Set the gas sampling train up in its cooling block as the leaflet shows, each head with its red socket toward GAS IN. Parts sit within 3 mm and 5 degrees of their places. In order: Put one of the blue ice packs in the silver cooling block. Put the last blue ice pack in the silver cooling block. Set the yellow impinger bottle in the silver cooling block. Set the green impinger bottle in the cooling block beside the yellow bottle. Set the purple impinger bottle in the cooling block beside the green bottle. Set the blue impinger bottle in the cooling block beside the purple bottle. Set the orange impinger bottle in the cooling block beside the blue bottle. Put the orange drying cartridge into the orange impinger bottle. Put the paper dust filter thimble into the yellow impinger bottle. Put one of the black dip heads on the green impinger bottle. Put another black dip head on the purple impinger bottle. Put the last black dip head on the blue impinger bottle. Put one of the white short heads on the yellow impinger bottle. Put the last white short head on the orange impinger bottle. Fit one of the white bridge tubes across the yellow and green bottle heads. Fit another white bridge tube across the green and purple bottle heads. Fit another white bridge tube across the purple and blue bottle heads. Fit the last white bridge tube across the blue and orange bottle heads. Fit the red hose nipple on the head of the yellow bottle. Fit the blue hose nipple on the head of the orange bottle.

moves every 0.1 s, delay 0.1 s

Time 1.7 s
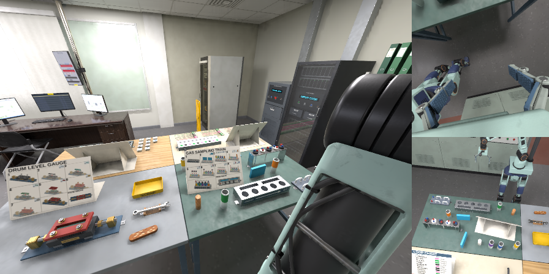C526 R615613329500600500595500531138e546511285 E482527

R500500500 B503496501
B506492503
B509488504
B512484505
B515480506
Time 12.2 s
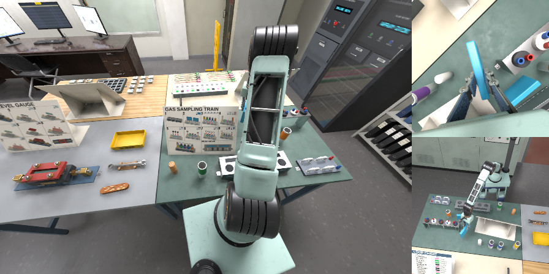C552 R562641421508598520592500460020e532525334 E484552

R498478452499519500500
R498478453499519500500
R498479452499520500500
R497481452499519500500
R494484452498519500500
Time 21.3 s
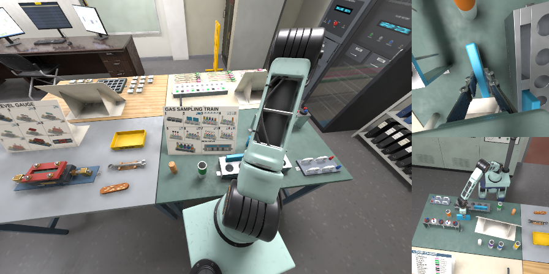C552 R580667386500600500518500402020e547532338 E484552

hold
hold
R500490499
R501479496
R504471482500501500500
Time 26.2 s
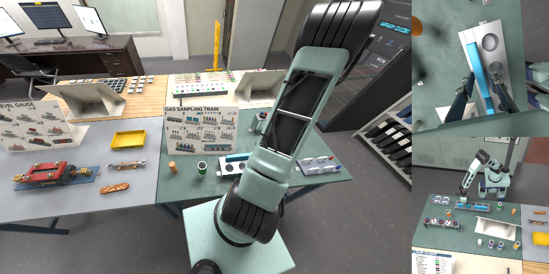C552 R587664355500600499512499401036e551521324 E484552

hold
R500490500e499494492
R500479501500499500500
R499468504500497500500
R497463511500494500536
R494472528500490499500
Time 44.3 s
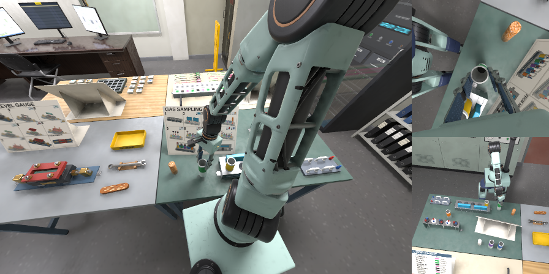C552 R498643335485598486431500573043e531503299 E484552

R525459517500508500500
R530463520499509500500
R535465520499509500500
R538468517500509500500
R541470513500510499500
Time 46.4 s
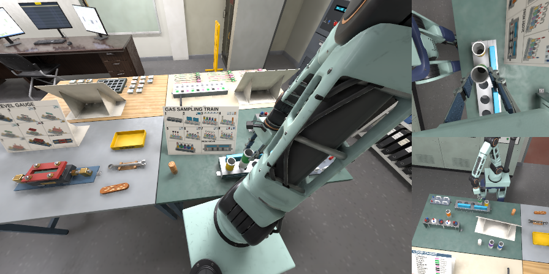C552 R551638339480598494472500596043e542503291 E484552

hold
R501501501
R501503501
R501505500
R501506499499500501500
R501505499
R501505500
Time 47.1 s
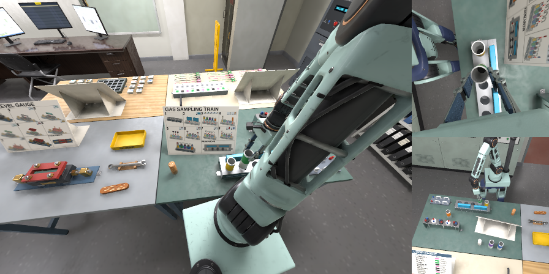C552 R551640339479597493472501596043e544504294 E484552

R500505500
R500505500
R500505500
R500505500
R500503500
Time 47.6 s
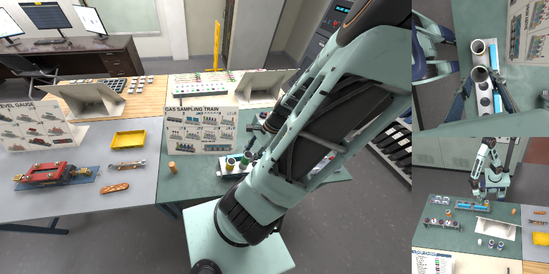C552 R551643339479597493472501596043e546505296 E484552

R500501500
hold
hold
R500505500
R500511500
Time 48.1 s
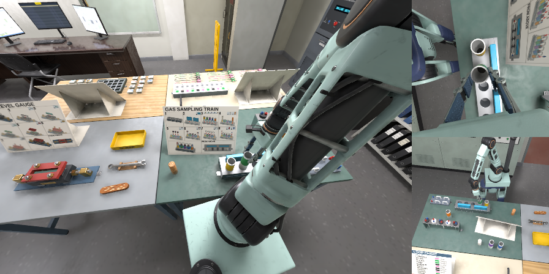C552 R551645340479598493472501596043e547505297 E484552

R500517500
R500519500
R500517500
R500513500
R500507500
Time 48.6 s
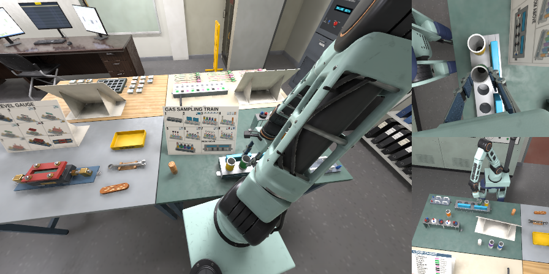C552 R551654339479597493472501596043e553510303 E484552

hold
hold
R500500500500500500514
hold
hold
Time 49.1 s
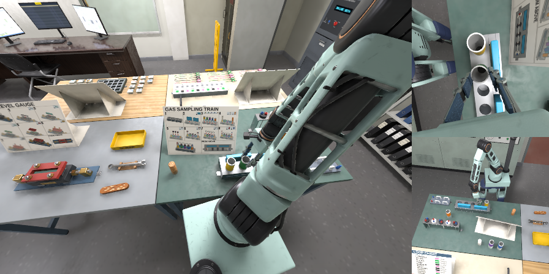C552 R551654339479597493472501596055e553510303 E484552

hold
hold
hold
R500490500
R500478500500500500515
R499464502
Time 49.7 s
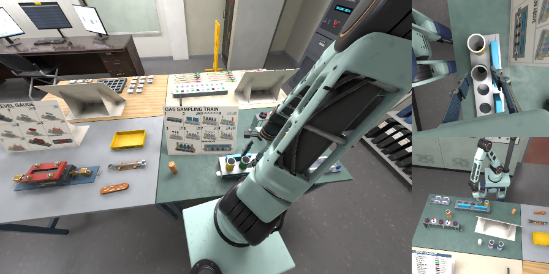C552 R551648340479597493472501596058e550507300 E484552

R499453506500500499500
R497450515
R494454523500500499500
R492460533500499499500
R490467540500499499500
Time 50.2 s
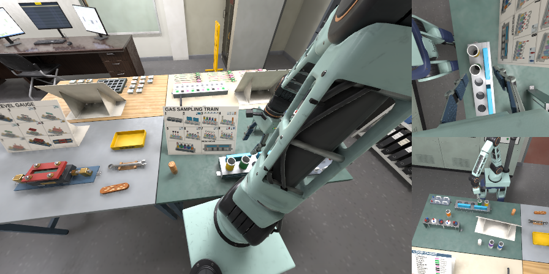C552 R549625349482598494472500596072e537501290 E484552

R489471544500500498500
R488474546500500498500
R486477547501500498500
R484480549501500498500e510509523
R482483548501500498500
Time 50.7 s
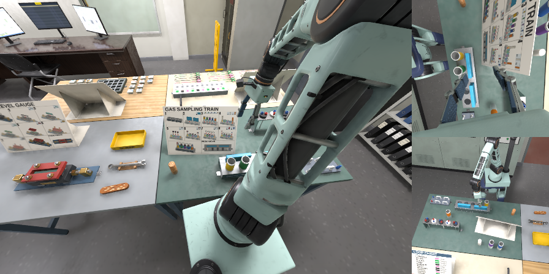C552 R542610375486599494471501596072e540505300 E484552

R481487548502500498500
R478492549502500498500
R476496548502500498500
R474501548502500497500
R473505547
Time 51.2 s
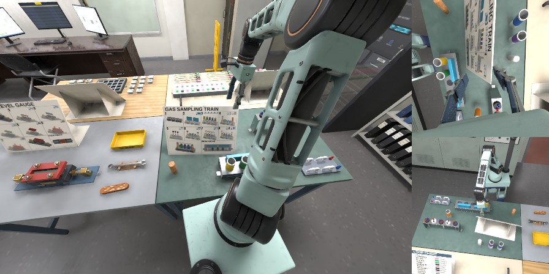C552 R529606401491599496472501596072e540514319 E484552

R472510545501500498500
R472515542502500497500
R470519540502500497500
R469522539502500498500
R469525538502500498500
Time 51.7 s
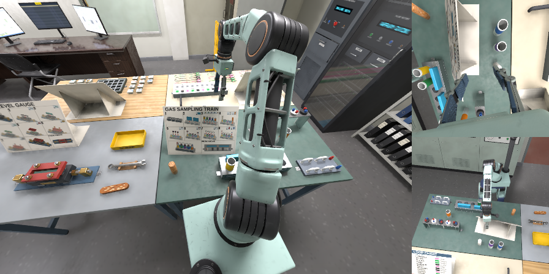C552 R513614424495600497472502596072e532532341 E484552

R470527535502500498500
R471532533502500498500
R474537531502500498500
R479543525502500498500
R485545517
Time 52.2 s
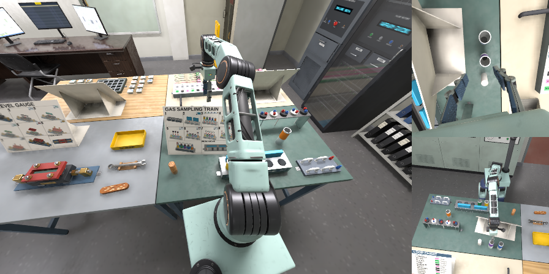C552 R498633441499600498472501596072e518558356 E484552

R492538509
R498527505
R500513502
hold
R500500500501500499500
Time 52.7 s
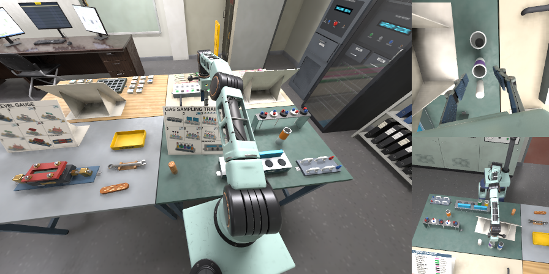C552 R496645443500600499472500596072e515567359 E484552

hold
hold
hold
R501506499
R502514498
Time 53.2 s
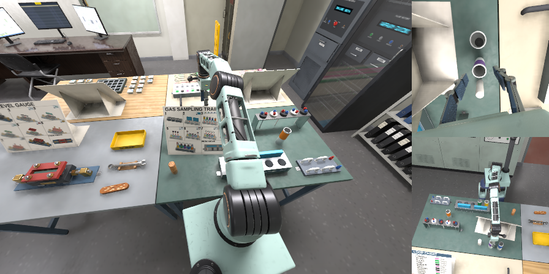C552 R496647443500600500472500596072e515566358 E484552

R502519498
R501521499500500501500
R501518499
R501513500
R500506500
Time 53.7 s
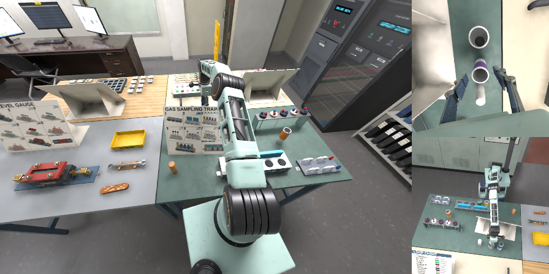C552 R496656442500600500472500596072e517568359 E484552

R500502500
hold
R500500500500500500460
R500500500500500500460
R500500500500500500460
R500500500500500500465
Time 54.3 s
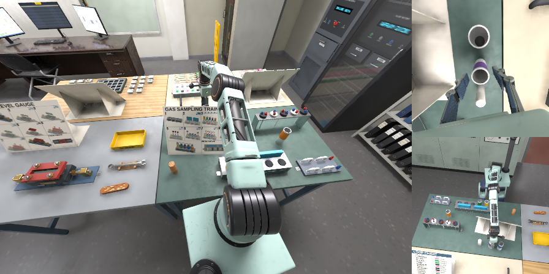C552 R496656442500600500472500596057e517568359 E484552

hold
hold
hold
hold
hold
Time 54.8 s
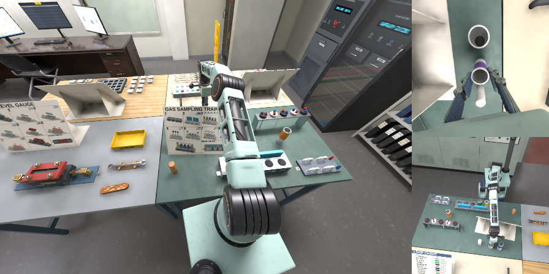C552 R496656443500600500472500596042e517568359 E484552

hold
R500490500
R501478500
R505462499
R510452497
R518450495
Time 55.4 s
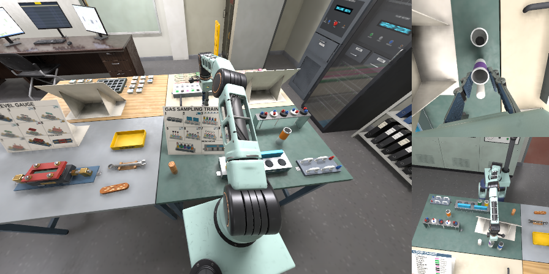C552 R499642442500600500472500596042e518560357 E484552

R526456493
R536466491
R544473489
R549483487
R551490486
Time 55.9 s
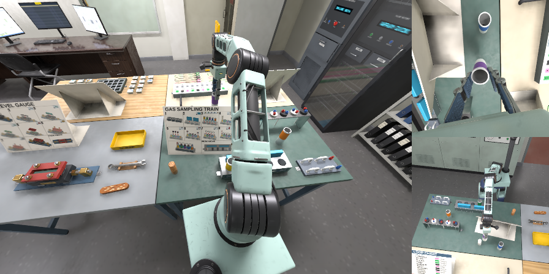C552 R519624437499600500472500596042e530545350 E484552

R551496485
R551499483
R550500479
R548499476
R545499471
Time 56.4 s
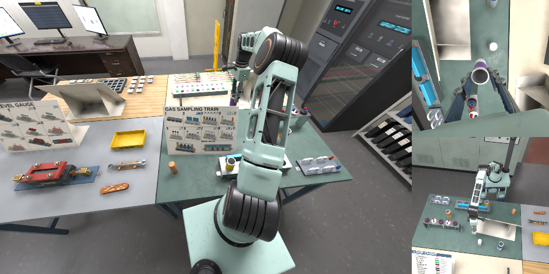C552 R549624425499600500472500596042e545535341 E484552

R542499466e523479474
R537499461
R532499458
R526499454
R521499450
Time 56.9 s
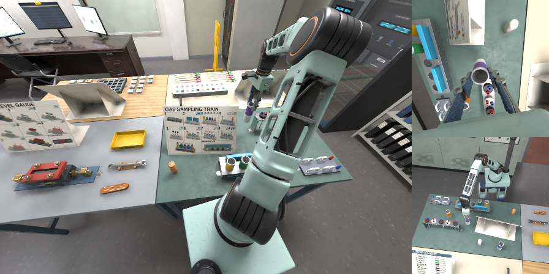C552 R566624405500600500472499596042e554522324 E484552

R515499448
R509499448
R505499446
R501499445
R498499446
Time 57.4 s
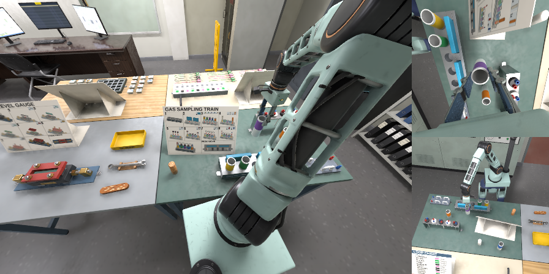C552 R571624375500600501472499596042e550508303 E484552

R496499447
R495501446
R495504448
R496516455
R497528464
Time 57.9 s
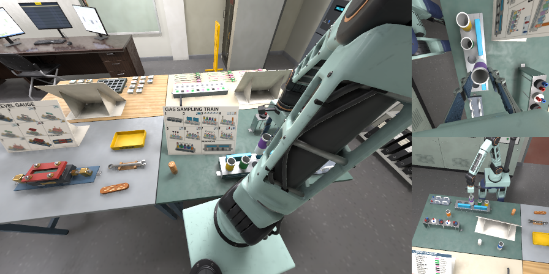C552 R569627347500600500472499596042e539501287 E484552

R499529480
R500524492
R499513498
hold
hold
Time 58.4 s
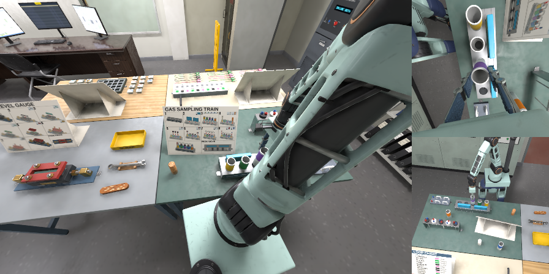C552 R569637341500600499472500596042e542502289 E484552

hold
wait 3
R500501500
R501503500
R501505500
R500506501
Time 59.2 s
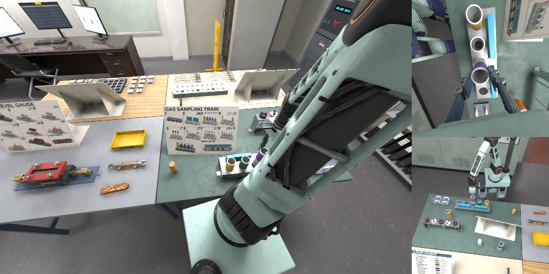C552 R569639342500600500471500596042e543503290 E484552

R500505500
R500505500
R500505500
R500505500
R500505500
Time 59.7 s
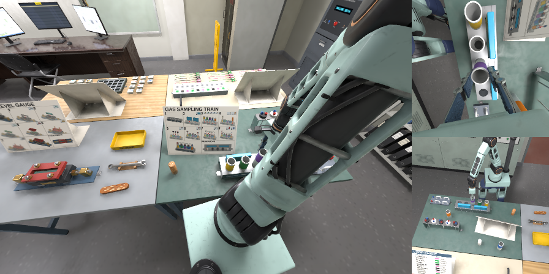C552 R569642342500600500472500596042e545504292 E484552

R499505500
R499504500
R500502500
hold
hold
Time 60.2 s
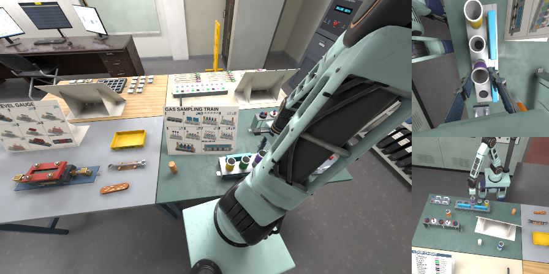C552 R569644341500600499472500596042e546504293 E484552

hold
R500505500
R500511500
R500517500
R500519500
R500518500
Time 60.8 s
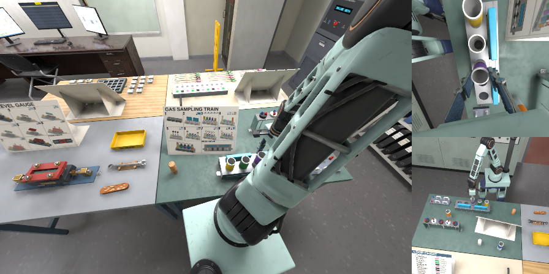C552 R569650342499600499472501596042e551507298 E484552

R500513500
R500507500
hold
hold
R499500500500500501514
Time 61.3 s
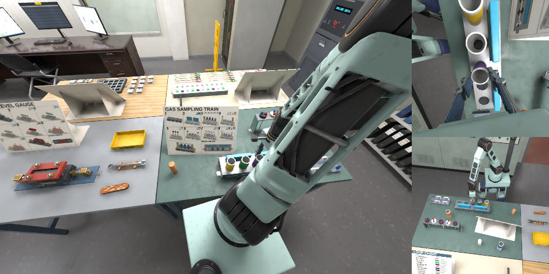C552 R569654342499600499472500596042e553509301 E484552

hold
R500500500
hold
hold
hold
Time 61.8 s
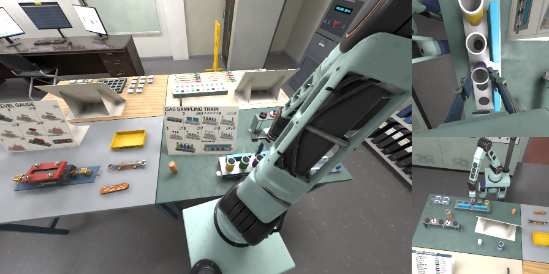C552 R569654342499600499472500596053e553509301 E484552

hold
hold
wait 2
R500489500
R500477501500500500515
R499462503499502500500
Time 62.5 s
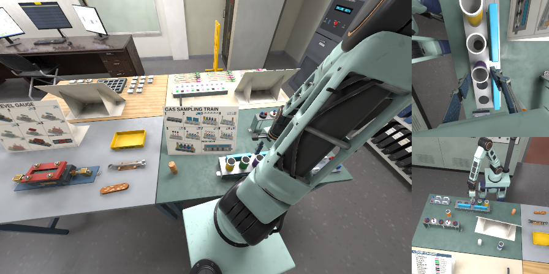C552 R569649342499600500472500596057e550506297 E484552

R497452507499503501500
R491451515500504501500
R486454523500505502500
R480462533499505502500
R477469539499506502500
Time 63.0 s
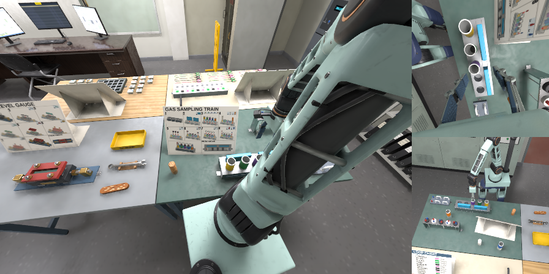C552 R562623354497600499481500598071e538501288 E484552

R475473542499506503500
R474474543499507503500
R474477543500507502500
R472479544500507502500
R470482543500507503500
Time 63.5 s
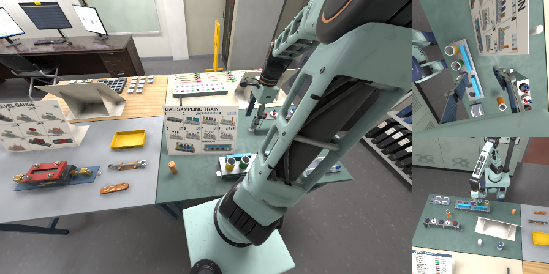C552 R547609377493600498494501600071e540504298 E484552

R468485543501507503500e508511525
R466489543501508503500
R465492543501508502500
R463497542501507502500
R462501540501508503500
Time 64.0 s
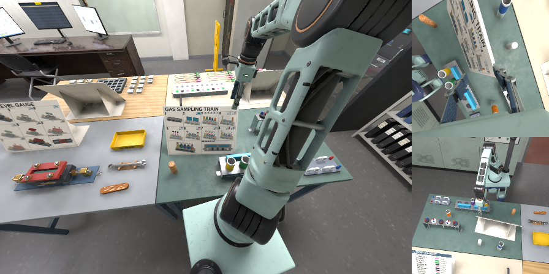C552 R527605401489599500508501600071e541511314 E484552

R461505538501508503500
R461509537501507502500
R459513536501507502500
R459517534502508502500
R459520532502508502500
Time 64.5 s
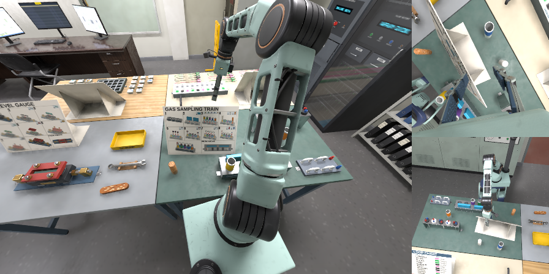C552 R507610418486599502521501598071e535523332 E484552

R459522531502507502500
R460525530502506502500
R460526529502506502500
R462529527502506502500
R465534525502506502500
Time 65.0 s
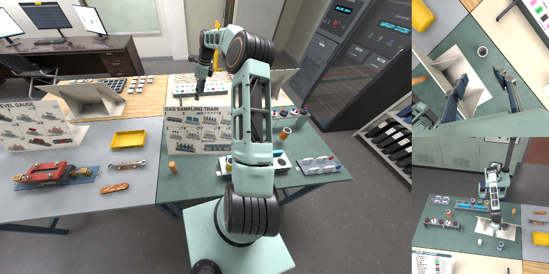C552 R485624434483598505533501594071e522540348 E484552

R472541521502506502500
R480545516502505502500
R489540509
R496528504501501501500
R500514501501501500500
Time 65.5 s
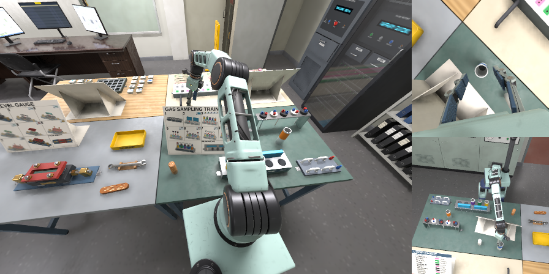C552 R475644441481598507540501592071e516555355 E484552

R501504500
hold
hold
hold
hold
R500507500
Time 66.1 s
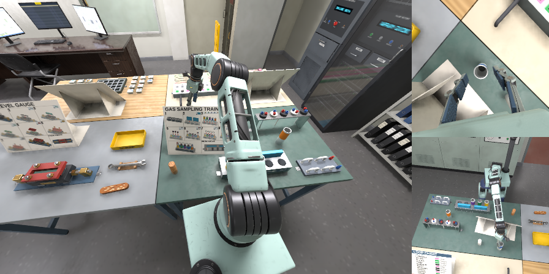C552 R475645441481598508540500592071e516555355 E484552

R500515501
R500521501
R500522500
R500518500
R500513500
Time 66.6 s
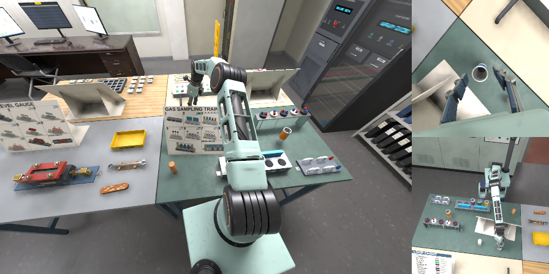C552 R475655441481598508540500592071e516560356 E484552

R500508500
hold
hold
R500499500500500500460
R500499500500500500460
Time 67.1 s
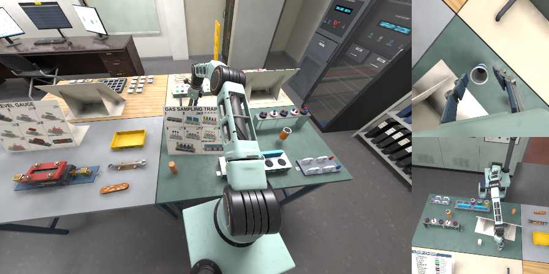C552 R475657441481598508540500592071e515560357 E484552

R500500500500500500460
R500500500500500500463
hold
hold
hold
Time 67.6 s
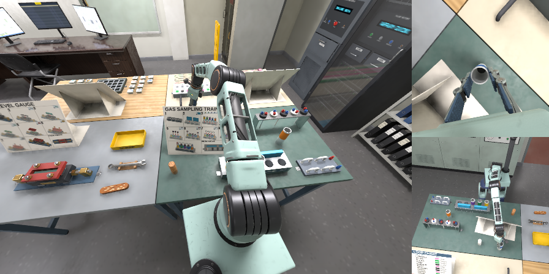C552 R475657441481598508540500592043e515560357 E484552

hold
hold
hold
R501490500
R502479500
R509465499
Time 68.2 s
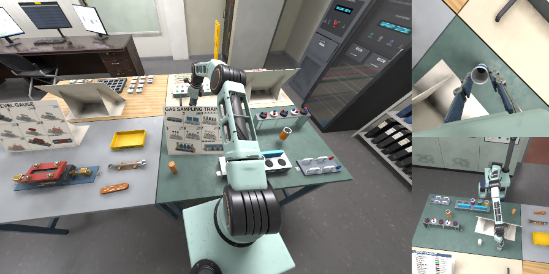C552 R476652441481598508540500592043e516558356 E484552

R518457498
R530459497
R540468495
R546476495
R548480495
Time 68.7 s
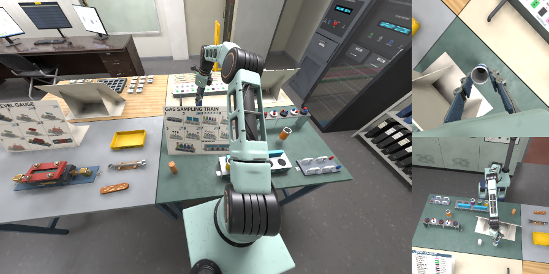C552 R493633439481598509540500592043e526545350 E484552

R549482495
R550481495
R549481494
R549482494
R549482493
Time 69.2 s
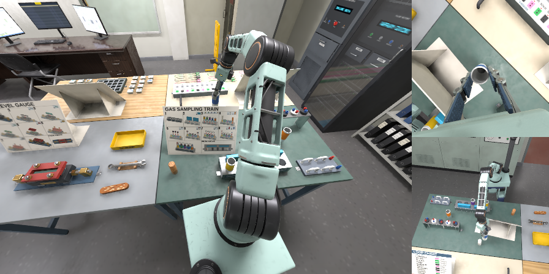C552 R520623436481598508540500592043e540538345 E484552

R549483491
R549484487
R548486483e525490484
R546489478
R545490474
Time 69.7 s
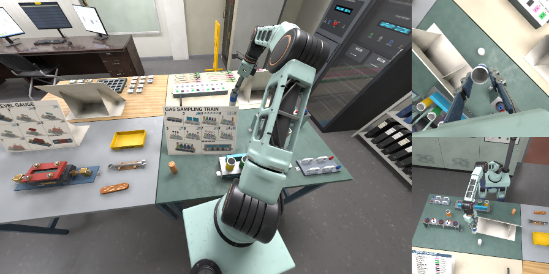C552 R550615427481598508540500591043e552533336 E484552

R541493470
R539495465
R535498461
R531501458
R527504456
